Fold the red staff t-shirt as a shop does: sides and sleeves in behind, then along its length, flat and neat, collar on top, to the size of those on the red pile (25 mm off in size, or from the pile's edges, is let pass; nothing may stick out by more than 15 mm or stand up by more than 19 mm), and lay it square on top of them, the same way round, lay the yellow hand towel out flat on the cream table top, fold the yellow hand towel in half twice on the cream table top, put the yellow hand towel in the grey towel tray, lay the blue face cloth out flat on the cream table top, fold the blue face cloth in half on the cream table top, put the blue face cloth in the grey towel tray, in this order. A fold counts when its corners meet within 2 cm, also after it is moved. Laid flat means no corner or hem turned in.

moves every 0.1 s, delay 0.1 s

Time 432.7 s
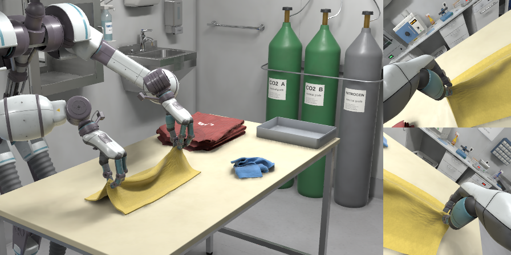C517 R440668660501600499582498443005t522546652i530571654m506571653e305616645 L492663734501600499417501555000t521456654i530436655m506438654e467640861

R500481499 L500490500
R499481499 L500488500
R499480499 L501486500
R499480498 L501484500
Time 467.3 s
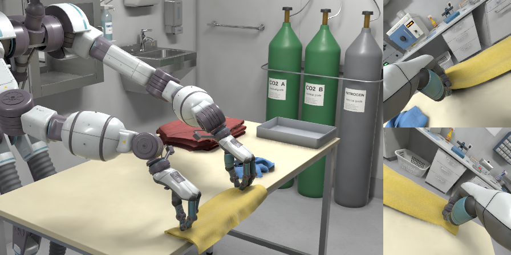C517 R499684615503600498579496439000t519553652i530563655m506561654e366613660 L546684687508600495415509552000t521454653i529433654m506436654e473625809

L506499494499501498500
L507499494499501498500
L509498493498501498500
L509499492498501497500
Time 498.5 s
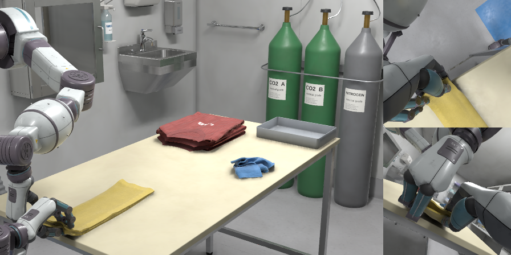C517 R413678602545563564536422551003t521538653i530561654m506561655e292643609 L394678615543566561538425554005t522444652i530421654m506417653e407604701

R503484505495500503500 L504484506495499504500
R504484506495500503500 L505484506496499503500
R505483507495500504500 L504484507496500503500
R505484508495500504500 L505484508495500504500
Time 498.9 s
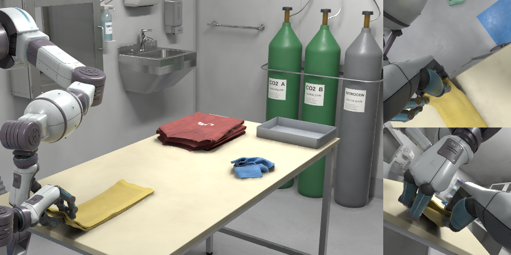C517 R415671604542569559540428557003t521538653i530560654m506561655e289640606 L395671617540573556541431560004t522444652i530421654m506417653e415602708

R506483509495500504500 L506484510495499505500
R507483511494499504500e499487492 L507483511495499505500
R508482512494499504500e500486492 L508484512495500504500
R508483513494500504500e501487493 L509483513494500504500
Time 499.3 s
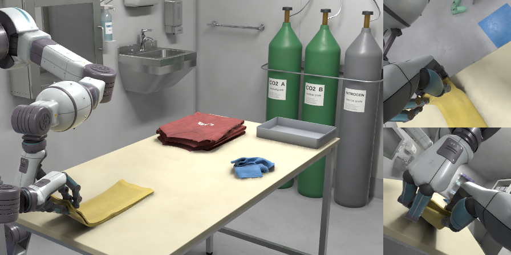C517 R417664608536577553544436563003t521537653i530560654m506561655e288636603 L398664621535579550545439565004t522443652i530421654m506416653e422602716

R509484514494500504500e503488493 L509484514494499504500
R510483515494500504500 L510484515494499505500
R511484517494499504500 L510485516495499505500e517498527
R512484517494499504500 L511485517494499505500
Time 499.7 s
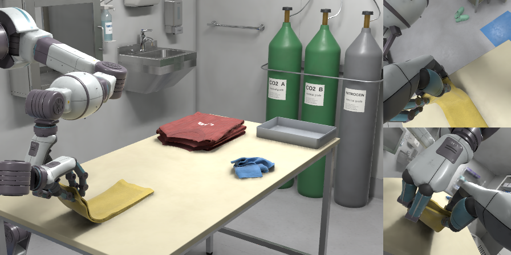C517 R421657614531584545548445568002t521537653i530560654m506560655e289630600 L401657627530586542548448571004t522443652i530420654m506416653e430601728

R512485519493500504500 L512485518494500505500
R512487520493500505500i499489496 L512488520494500505500
R513487521493500505500 L513487520494499504500
R514487521493499504500t501517495e516485497 L514488521494499505500
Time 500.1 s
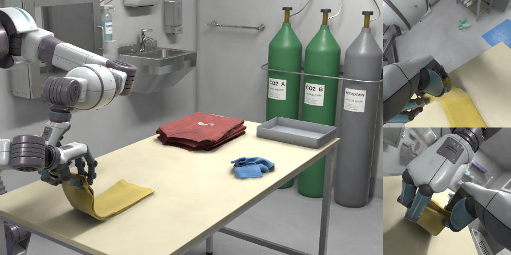C517 R425651621525590537551456574002t522537653i530560654m506560654e294625598 L406651634523591534551459575004t522443652i530420654m506416653e437602741

R514489522493499504500e517485497 L514490521494500505500
R514490523493500505500 L514492522493500505500
R515492524493500505500 L514493523493499505500
R516492524493500504500 L515493523494499505500e508503538
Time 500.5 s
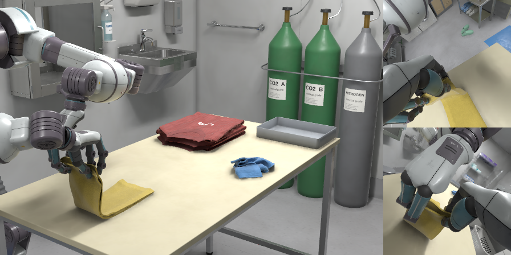C517 R431647631518595527553468578002t521536653i530558653m506560654e301619597 L411647643517596524553470579004t522443652i530420654m506416653e442604757

R515494524493500505500 L515495524494500505500
R515496525493499505500 L515496523493500505500
R515497525493499504500 L515498523493500505500
R516499525493500504500e525487506 L516499524494500505500
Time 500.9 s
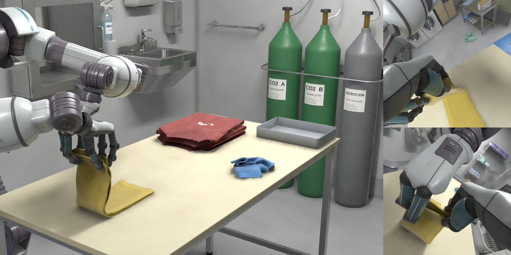C517 R438644642510598516554482582002t521536653i530558653m506560654e314613600 L418644654509599513555484582004t522442652i530420654m506416653e445608777

R515500524493500505500e526486507 L515500524494499505500
R515501524493499505500e527488509 L514502523493499505500
R515503524493499504500 L514504523493500505500
R515503523493500504500 L515504522494500505500
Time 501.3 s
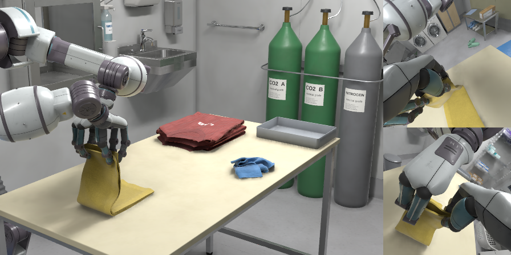C517 R445645652503600505555494584002t521536653i530558653m506560654e326608603 L424644664502600503555497584004t522442651i530420654m506416653e444611794

R514505522493500504500 L514506521494500504500
R513506522493500504500 L513507521494500504500
R513508522493500504500 L513508520494499504500e494505531
R513507520493500504500 L512508519494499505500e493504530
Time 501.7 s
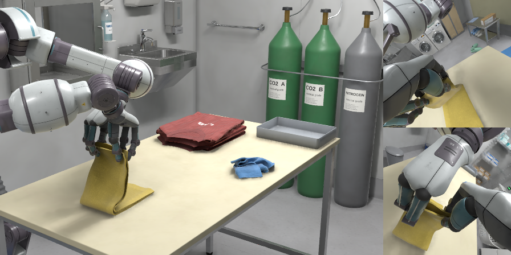C517 R450647661497600496555505584002t521535653i530557653m506559654e334606608 L429646672497600494555507584004t522442651i530419654m506416653e442614804

R512510519493499504500 L511510519494500505500
R511509518494499504500 L511510517494500504500
R510511517494500504500e521493515 L511512516494500504500
R510511516494500504500e521492515 L510512515494500504500
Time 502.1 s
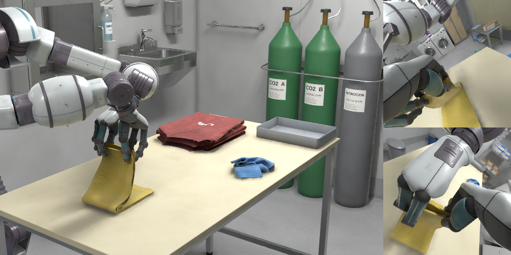C517 R455651669491599486553517583002t521535653i530557653m506559654e344603615 L434650679490598485553518583004t522442651i530419654m506416653e439617816

R509512515494500504500 L509512515494499504500
R509511515494499503500 L508512513495499503500
R508511514494499503500 L508512512495500503500
R507513512495500503500 L506513511495500503500
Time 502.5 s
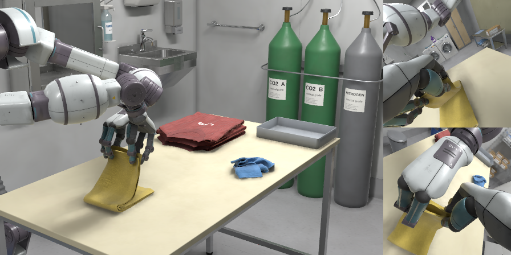C517 R459656675485596478552527581002t521535653i530557653m506559654e353601622 L438655685485596476551528581003t522441651i530419654m506416653e435620825

R507512510495500503500 L506513510495500503500
R506512509495500503500 L506512509495500503500
R505511509495500502500 L506512509496500503500
R504511508495500502500 L505512508496500503500e494504508
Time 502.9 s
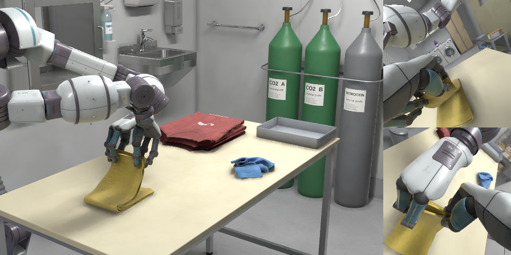C517 R461661679480593470550536579002t521535653i530557653m506559654e359600629 L441660689481593469550537579003t522441651i530419655m506416653e431624830

R504510508496499503500 L503511506496500503500
R504510506496499503500 L504510506496499502500
R504511506496500502500 L503511505497500502500
R503510504496500501500 L503509504497500502500
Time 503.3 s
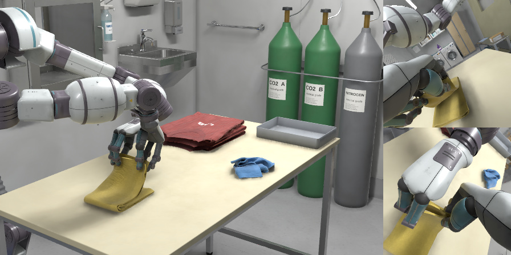C517 R463666682477590464548543577002t521535653i530557653m506559654e364600635 L443665692477590463548543576003t522441651i530419655m506416654e428626833

R502508504497500501500 L502509503497500502500
R502507503498500502500 L502507503497500502500
hold
L500501500
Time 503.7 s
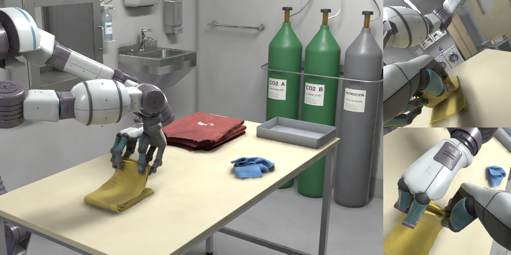C517 R464669684475588460547547575002t521535654i530557653m506559654e367601639 L443669694474588459547548574003t522441651i530419655m506416654e426630834

hold
hold
hold
R500502501499500500500 L500502501
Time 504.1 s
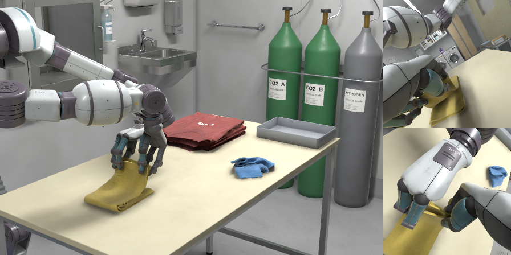C517 R464669684474588460547547575002t521535654i530557653m506559654e367601640 L443669694474588459546548574003t522441651i530419655m506416654e426630834

R500503501 L501503502499500500500
R501505502498500501500 L501505502498500501500
R501506502497500502500 L501506502498500502500
R501508503497499502500 L501509503497500502500
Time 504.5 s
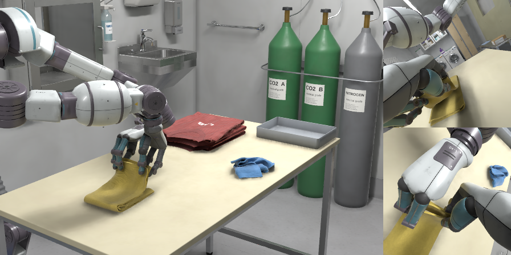C517 R464671684474587459546549574002t521535654i530557653m506559654e368601641 L444670694474587458546550573003t522441651i530419655m506416654e425631834

R501508503496499502500 L502509503496499502500
R501510504496500502500 L501511504497499502500
R501510504496500502500e507498512 L502511504497500502500
R501511504496500502500e508498513 L502511504496500503500
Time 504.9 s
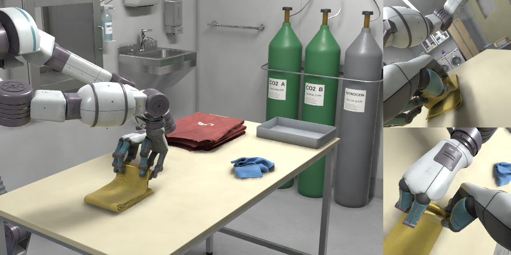C517 R465674685471584454544554571002t521535654i530557653m506559654e370602645 L444674695472584454544554572003t522441651i530419655m506416654e423634835

R502510504495500502500 L502511503496500503500
R501512503496500503500 L501512503496500502500
R501509504496499502500 L501510503496500502500
R500508503496499502500 L502509503497500502500
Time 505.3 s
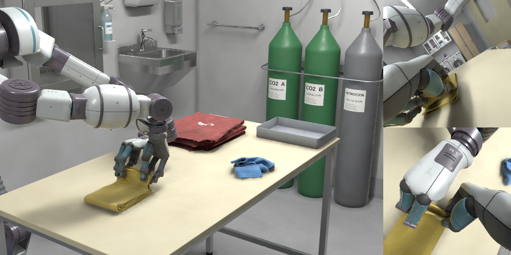C517 R465679687468580449542560568002t521535654i530557653m506559654e373602651 L445679697468580449542560568003t522441651i530419655m506416654e420638835

R501507503 L501508502498500502500e498503500
R501505501498500501500 L501505502
R500504500 L500503501499500500500
R500501501
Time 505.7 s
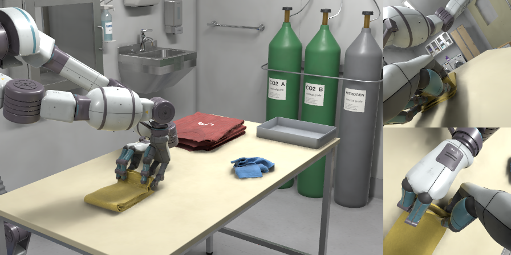C517 R465682688467577445540564566002t521535654i530556653m506559654e375603656 L445682698467577446540563566003t522441651i530418655m506416654e418640834

L500501500
hold
hold
R499498498501500500500 L499498498501500500500
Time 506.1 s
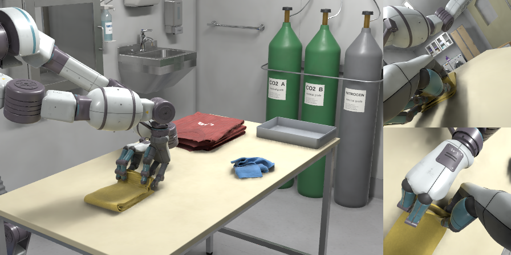C517 R465682688467577445540564565002t521535654i530556653m506559654e375603656 L445682698467577446540564566003t522441651i530418655m506416654e418641834

R498495497502500499500 L498495497502500499500
R496491494504500497500 L496490495504500497500
R494488492506501496500 L494487492506500496500
R493486490508501496500 L493485491507500496500
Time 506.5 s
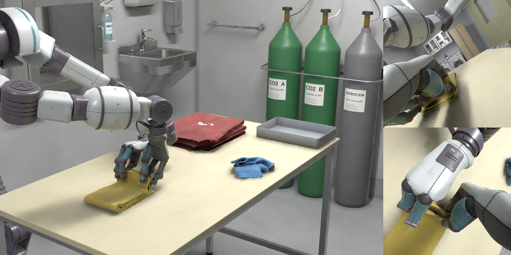C517 R464680686469580448542560568002t521535654i530556653m506559654e373602652 L444680696469580449542560568003t522441651i530419655m506416654e419639835

R493486489508500496500 L493486490507500496500
R493487489508500496500 L493486490507500496500
R493487490507500496500 L493487490506500496500
R493489489506500497500e485499478 L493488491506500496500
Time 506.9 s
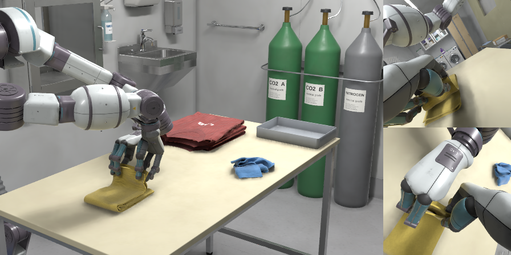C517 R461674682474587458546549574002t521535654i530557653m506559654e366603639 L441674692474587458545549574003t522441651i530419655m506416654e424633834

R493490489506501497500e485499479 L493490490506500496500
R492491489507501497500e483501479 L492490489506500496500
R491491488507500496500 L492490488506500496500
R492491488506500496500 L492491489506500497500
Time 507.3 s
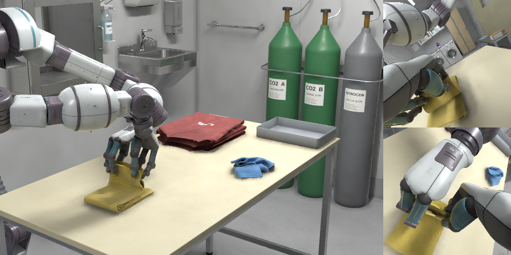C517 R458669677480593468549538579002t521535653i530557653m506559654e357603627 L438669688480593468548538579003t522441651i530419655m506416654e429627830

R493493489505500497500 L493492490505500497500e509490490
R495495493504500498500 L494495493503501498500
R497497496503500499500 L497496495502501499500
R498500498 L499499498501500499500
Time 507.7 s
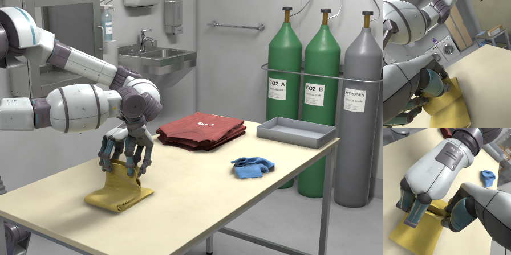C517 R456667674484595473550532581002t521535653i530557653m506559654e352604623 L436667685483595473550532581004t522441651i530419654m506416654e432625826

hold
L500500501500500500500
hold
hold
R499497498501500500500 L499498498501500500500
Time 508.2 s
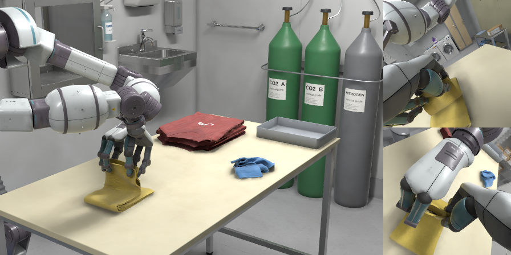C517 R455667674483595474550531581002t521535653i530557653m506559654e352604622 L436667684484595473550531581004t522441651i530419654m506416654e432624826

R498494496501500499500 L498494495501500499500
R496489492502500498500 L496490492502500498500
R494485489503500498500 L494486490503500498500
R492482486504500497500 L492483487504500498500
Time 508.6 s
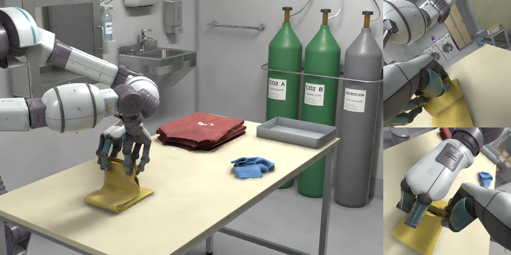C517 R454663672485596476551528581002t521535653i530557653m506559654e350604620 L434664682485596476550528582004t522441651i530419654m506416654e433623824

R491481485505500497500 L491482485505500497500
R490480483506500497500 L491481484505500497500
R490480483506500497500 L491481485505500497500
R491482484505500497500 L491482485505500497500
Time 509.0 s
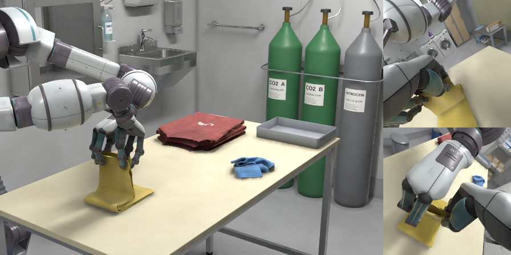C517 R450655665490598483552520583002t521535653i530557653m506559654e342603613 L431656676489598483551520583004t522442651i530419654m506416653e437620817

R491484485505500497500e484496486 L491484485505500497500e510487478
R491486485505500497500 L491487485505500497500
R491487485505500497500 L491488485506501496500
R490489484506500497500 L490489484506501496500
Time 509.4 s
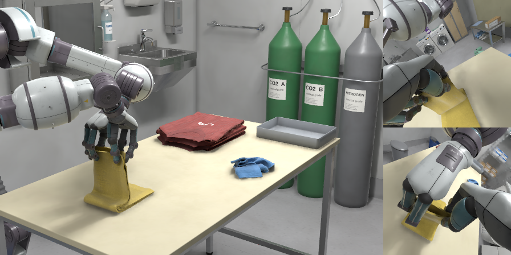C517 R447648659495599490552511584002t521535653i530557653m506559654e334602607 L427649670494599491552511585004t522442651i530419654m506416653e441615807

R489490482507500496500 L489489483506500496500
R489490482507500496500 L489490483507500496500
R489491484507500497500 L489490483507500496500
R491492486506500497500 L490491485506500496500
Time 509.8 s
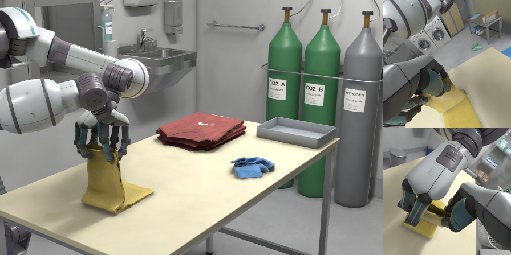C517 R442643651501600501553498585002t521536653i530557653m506560654e324606601 L422644662500600502553498585004t522442651i530419654m506416653e445610791

R492494487505500497500 L492493488505500497500
R494496491504500498500 L495494491503500498500
R496496494502500499500 L496497494502500498500
hold
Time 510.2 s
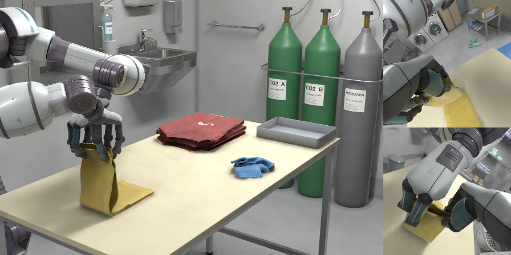C517 R439641647504600507553492585002t521536653i530558653m506560654e319607600 L420642658504600507552492585004t522442651i530420654m506416653e445608785

L500499500
hold
hold
hold
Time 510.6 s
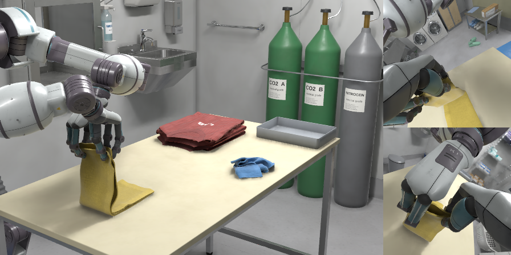C517 R439640647504600507552492585002t521536653i530558653m506560654e318607599 L420642658504600508552491585004t522442652i530420654m506416653e445607783

hold
hold
hold
R501502501 L501501502499500501500
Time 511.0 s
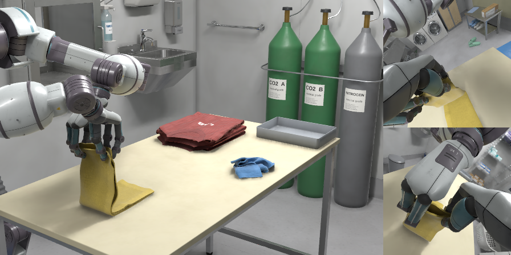C517 R439640647504600507552492585002t521536653i530558653m506560654e318607599 L420642658504600508552491585004t522442652i530420654m506416653e445607783

R502504503499500501500 L502503503498500501500
R504506507497500502500 L504506506497500502500
R507508510495500503500e512492503 L506508509495500503500
R508510512494500504500 L507510512493500504500
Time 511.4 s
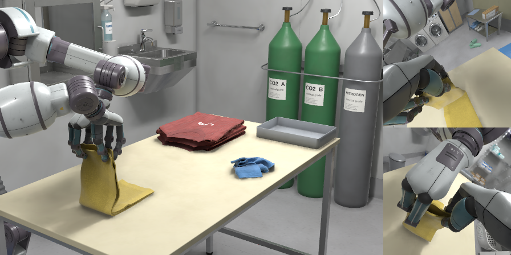C517 R440642649502600504552495585002t521536653i530558653m506560654e320607600 L421644659502600504553495585004t522442651i530420654m506416653e445609786

R509511513493500504500 L508511513493500505500e496510528
R509513514492500504500 L509513514493500505500
R509514514492500505500 L509513514492500505500
R508514514493500505500 L509513513492500505500
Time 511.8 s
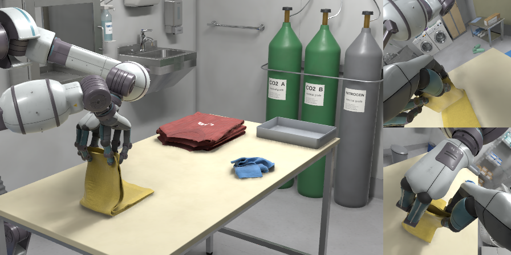C517 R444648654496600493552508585002t521535653i530557653m506559654e328604603 L424649665496600493552508585004t522442651i530419654m506416653e443614798

R508513513493500504500 L508513513493500504500
R508512513493500504500 L508513513494500504500
R508513513493500504500 L508514513494500504500
R509515514493500504500 L509516514493500504500
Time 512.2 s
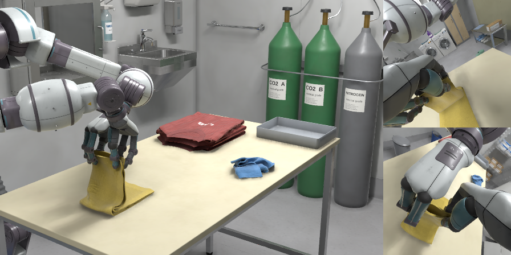C517 R447654660489598483551520583002t521535653i530557653m506559654e336603608 L427654670489598483552520583004t522442651i530419654m506416653e439619809

R510516515493499504500 L510517515493500505500
R510516516493500504500 L510517515493500505500
R509516515493500504500 L509517514493500504500
R508514513494500503500e519496516 L508515512494500504500
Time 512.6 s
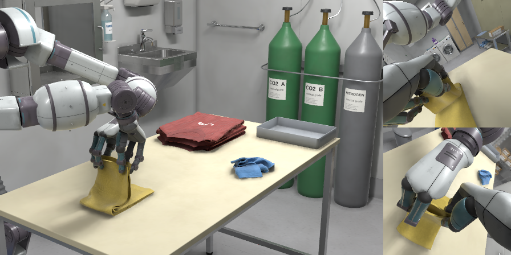C517 R451661666483595473550532581002t521535653i530557653m506559654e345602615 L431661676483595472550533580003t522441651i530419654m506416653e435625818

R507512511495500503500 L506513511495500503500
R505508508496500502500 L504509508496500502500
R503507506497500501500 L503507505
L502503502499500501500
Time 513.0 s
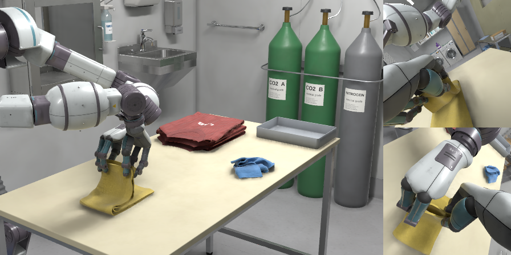C517 R453665670479592467548539578002t521535653i530557653m506559654e352601622 L433666680479592466548540578003t522441651i530419654m506416653e430629824

R500501500
hold
hold
hold
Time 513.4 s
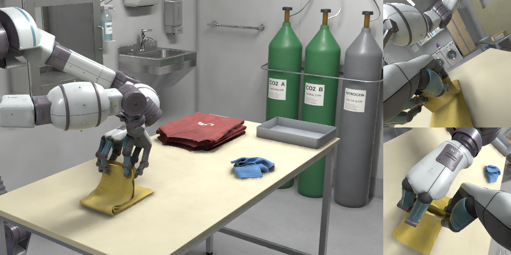C517 R453666670479592466548540578002t521535653i530557653m506559654e353601622 L434666680478591465548541578003t522441651i530419654m506416653e430630824

R502503502499500501500 L501502502499500500500
R503506505498500502500 L503505505498500501500e498501506
R505510509496500503500 L506510508496499503500e495504509
R507513512494499503500 L507513511495499504500e491509510
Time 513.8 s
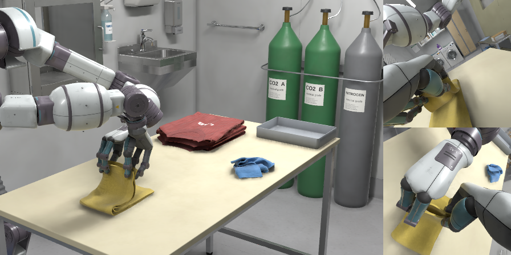C517 R454668671477591464548542577002t521535653i530557653m506559654e354602624 L435668681477590463547543577003t522441651i530419654m506416653e429630825

R509515514493499504500 L508515513494500504500
R509516514493500504500 L508516513494500503500
R508515513494500504500 L508515512494500503500
R507512511495500503500 L507512510495500503500
